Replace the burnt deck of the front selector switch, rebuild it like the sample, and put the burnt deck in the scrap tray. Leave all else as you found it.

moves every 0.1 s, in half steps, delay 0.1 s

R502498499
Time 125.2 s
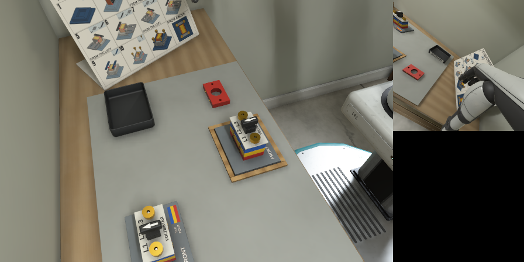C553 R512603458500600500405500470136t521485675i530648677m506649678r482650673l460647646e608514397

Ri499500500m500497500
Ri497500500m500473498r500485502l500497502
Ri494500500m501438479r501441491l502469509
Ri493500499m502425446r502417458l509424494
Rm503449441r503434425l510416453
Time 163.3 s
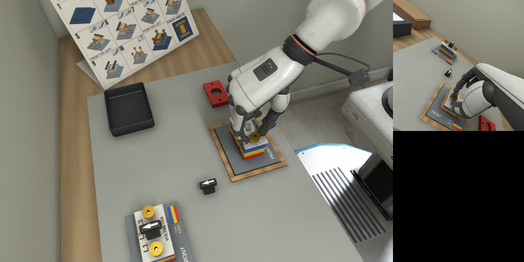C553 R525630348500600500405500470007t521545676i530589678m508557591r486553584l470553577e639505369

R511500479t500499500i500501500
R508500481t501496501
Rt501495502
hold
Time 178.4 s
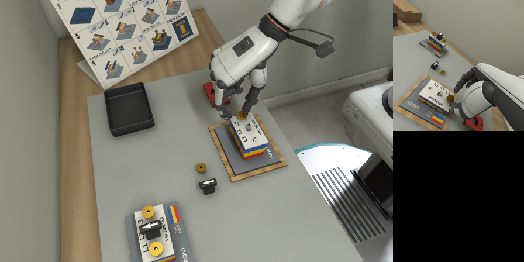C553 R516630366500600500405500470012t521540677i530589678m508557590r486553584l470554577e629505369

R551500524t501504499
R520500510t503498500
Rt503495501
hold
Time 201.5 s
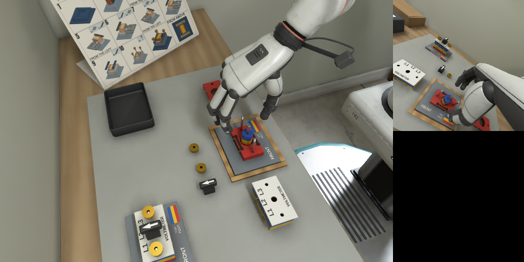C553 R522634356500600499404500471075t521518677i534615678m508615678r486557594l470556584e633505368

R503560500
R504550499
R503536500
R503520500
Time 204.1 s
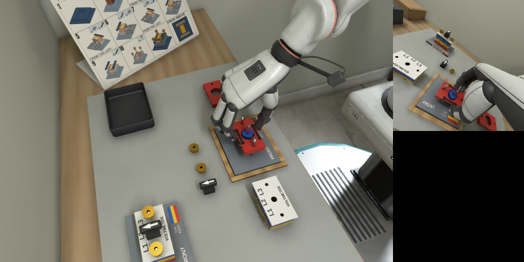C553 R522636356500600500404500472048t521530676i534600678m509600678r486558585l470557577e633505368

R500440503r500501496l500501497
R495442504500506500500
R479450509500516500500
R453468518500524497500r499502498l500501498
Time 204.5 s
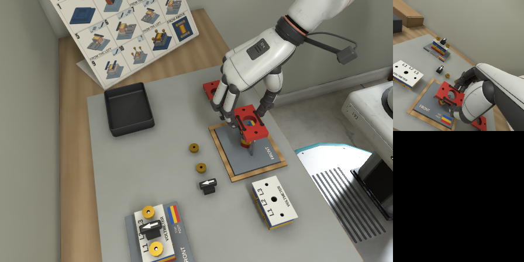C553 R522623357499600500403499475048t521530676i534600678m509600678r486559581l469558573e641506368

R438486527500530497500
R435500527500534500500
R441506525501532502500
R444508522501532502500
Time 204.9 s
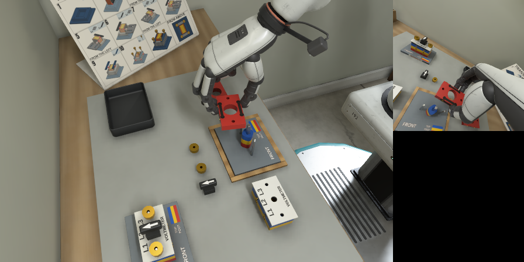C553 R510621362501600499400501495048t521530676i534600678m509600678r486560580l469559572e632505368

R447506523501532502500
R447506523501534502500
R444506525501536502500
R445508524504536502500
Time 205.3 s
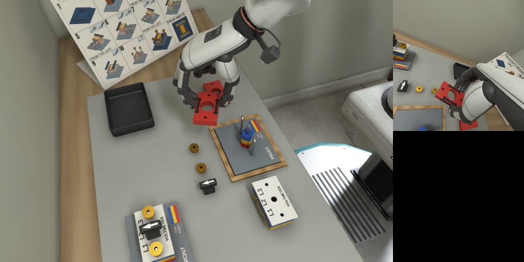C553 R497623367501600499403501523048t521530676i534600678m509600678r486560580l469559572e617507368

R447508523504536502500
R447508523501536502500
R447506523501534502500
R447508523501534502500
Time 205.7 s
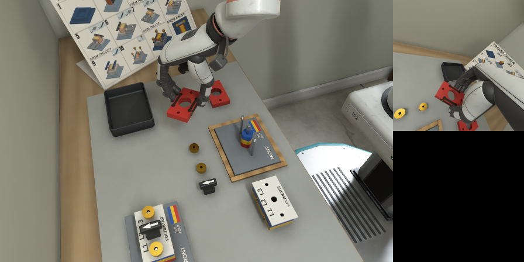C553 R485624372501600499413501549048t521530676i534600678m509600678r486560580l469559572e604510367

R447508523501536502500
R445508524503536500500
R444508522503536500500
R444510522500536500500
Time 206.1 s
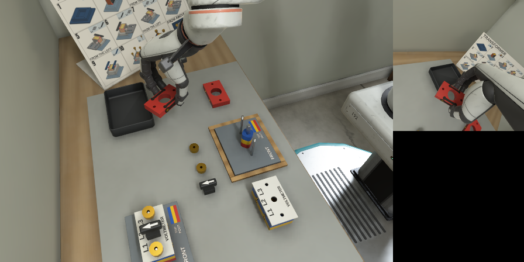C553 R472626377500600500428500570048t521530676i534600678m509600678r486560580l469559572e590516365

R445510524500534500500
R444512525501534502500
R441514525501536502500
R439524526503536500500
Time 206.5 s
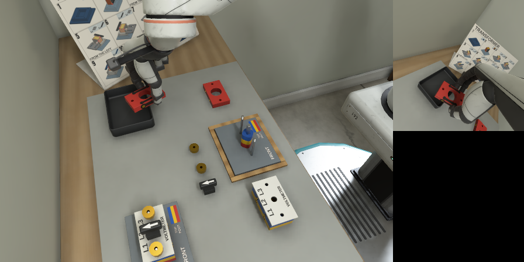C553 R461628382500600499447501585048t521530676i534600678m509600678r486560580l469559572e578524364

R441532525503532500500
R461538517501526502500
R480532510500518503500
R495516504
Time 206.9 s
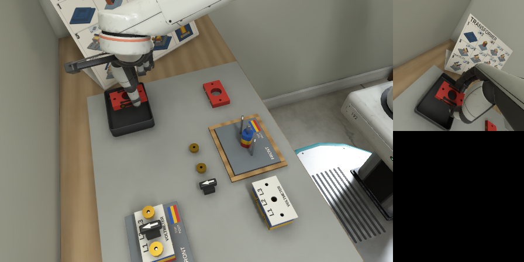C553 R449636387501600500471500596048t521530676i534600678m509600678r486560580l469559572e561541364

R498502501
R502496499500500500500
R502498499
hold
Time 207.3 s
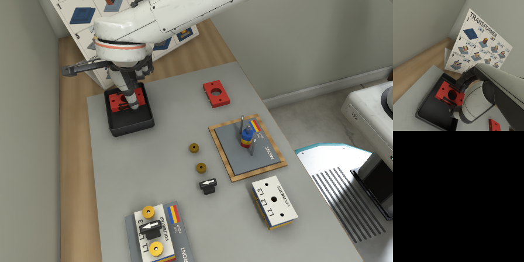C553 R448637387500600500473501596048t521530676i534600678m509600678r486560580l469559572e560542364

R501502502
R497514500500498500500
R493532498500496500500
R496544498
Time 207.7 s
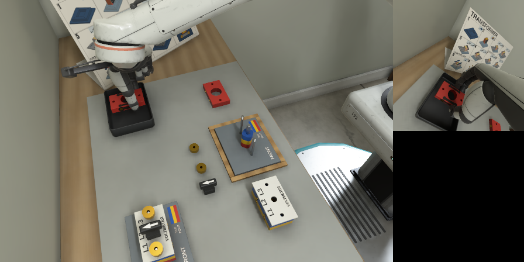C553 R447640387501600500472501596048t521530676i534600678m509600678r486560580l469559572e559544364

R500544500
R503532500
R503518500
R504512499
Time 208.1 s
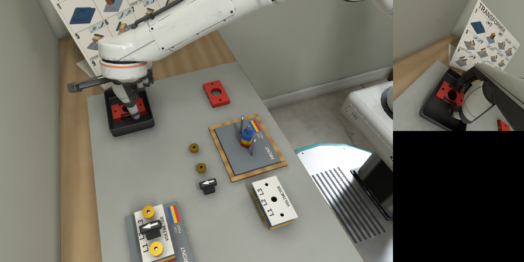C553 R447648387500600500471500596048t521530676i534599678m509600678r486560580l469559572e558546363

hold
hold
R500498500500500500500
hold
hold
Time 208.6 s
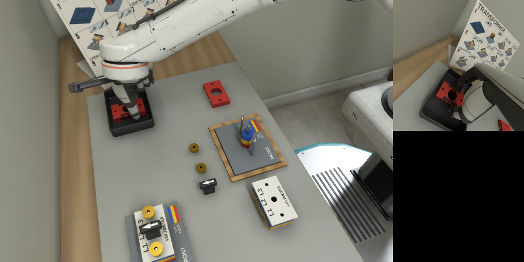C553 R446647387500600500471500596048t521530676i534599678m509600678r486560580l469559572e558546363

hold
Rt502523495i498488497r500501499
Rt501510498i499495499m500495498
Rt500499500i500501500m500501500r500499500
R503500500t500499500r500499500
Rt500499500i500502500m500502500
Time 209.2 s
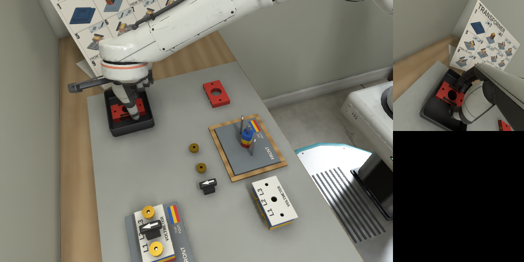C553 R446648387500600500471500596052t521528676i534601678m509602678r486560579l469559572e558546363

Rt500499500i500502500m500502500
Rt500497500i500504500m500504500
Rt500491500i500512500m500509500r501497504l500497504
Rt500489500i500514500m500509500r501498509l500497507
Ri500512500r500499507l500498505
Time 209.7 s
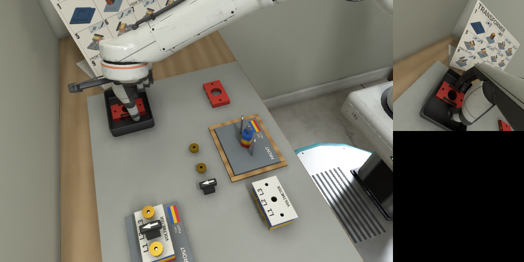C553 R446648387500600500471500596070t521520676i534612678m509610678r487557584l469557576e558546363

Rt500499500i500507500m500504500r499499504l501499508
Rt500503500r499500503
Rm500504500r500500503
R502490503t500504500m500501500r500500505l501500502
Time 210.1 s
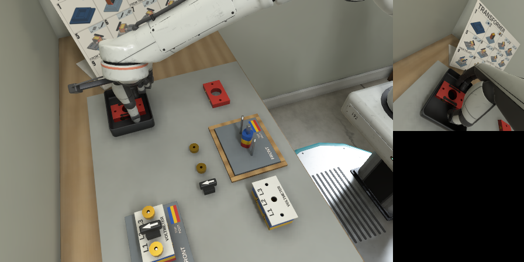C553 R446648387500600500471500596075t521519676i534618678m509612677r486557590l469556583e558546363

R504476502499500498500t501509500i500496500m500497500r500500501l501500499
R506450501499494498500t501514499i499492500m500493499r500501497l501501496
R506428501500486500500t500498500i500495500m500501500r500500499l500500499
R519432505500476500500m500504501r500500503l500500502
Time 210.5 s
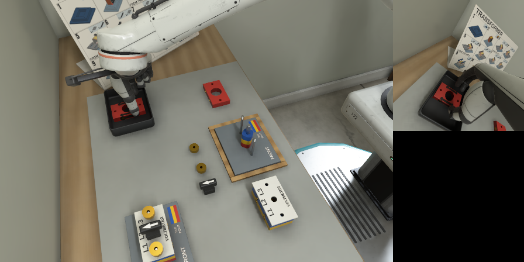C553 R447638387500600500466500594060t522529676i533612678m509608677r486557590l470556581e561541364

R541454511500468500500r500500503
R557474515500464500500r500500502l500500502
R559488515498464501500
R557496515500464500500
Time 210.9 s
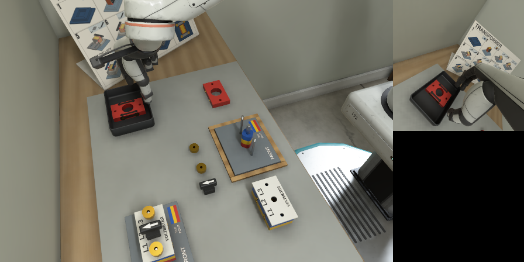C553 R457632390500600500443500582070t521521676i534612678m509612678r486557593l470556585e575526368

R554498514500464500500
R554498514500464500500
R552498516497464500500
R552496516497462500500
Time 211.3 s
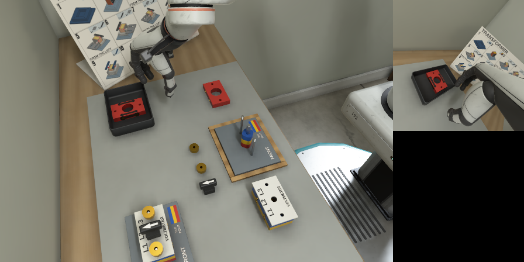C553 R469632393500600500422500563070t521521676i534612678m509612678r486557593l470556585e588517371

R549496515500464500500
R548498514500466500500
R544500512497468500500
R541498511497470500500
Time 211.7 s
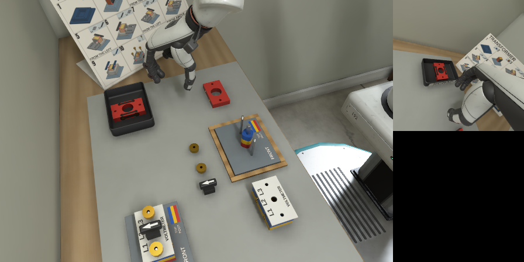C553 R478632396500600501409500542070t521521676i534612678m509612678r486557593l470556585e596513373

R536498511499474498500
R532498509499478498500
R529500508499480498500
R529498508500480500500
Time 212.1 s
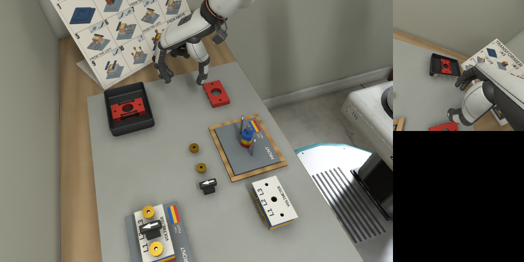C553 R486632398500600500403500523070t521521676i534612678m509612678r486557593l470556585e603511375

R530498507500478500500
R532500509499478498500
R532500509497478500500
R537500509497474500500
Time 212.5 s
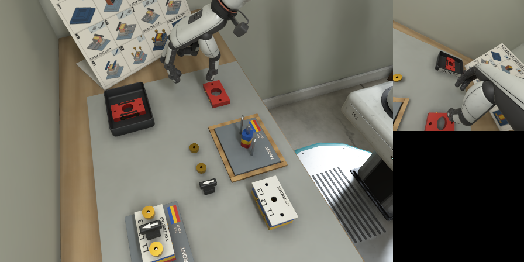C553 R492632400500600500400500506070t521521676i534612678m509612678r486557593l470556585e607509377

R541502511500472500500
R548510514500468500500
R552520516499466498500
R542530513499468498500
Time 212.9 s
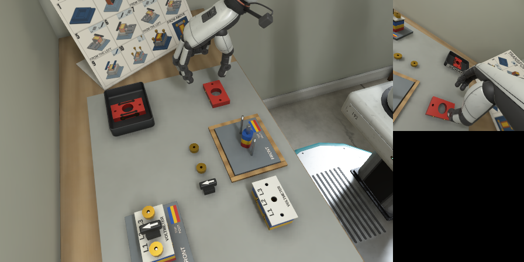C553 R502634403500600500401500483070t521521676i534612678m509612678r486557593l470556585e609509379

R526534508500474500500
R512526503500482500500
R506512501
hold
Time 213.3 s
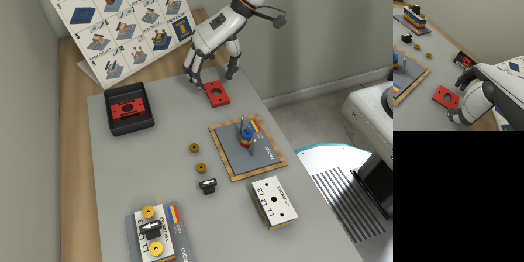C553 R505640404500600500405500470070t521521676i534612678m509612678r486557593l470556585e607510382

hold
hold
hold
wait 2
R502510499
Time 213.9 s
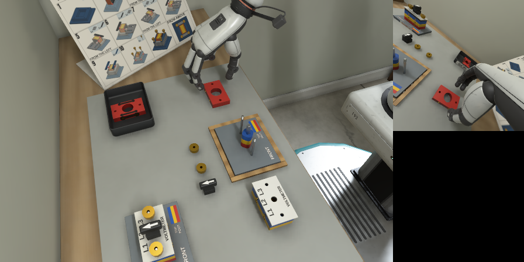C553 R505640404500600500405500470070t521521676i534612678m509612678r486557593l470556585e607510382

R502524499
R502534499
R500534497
R502526499500502500500
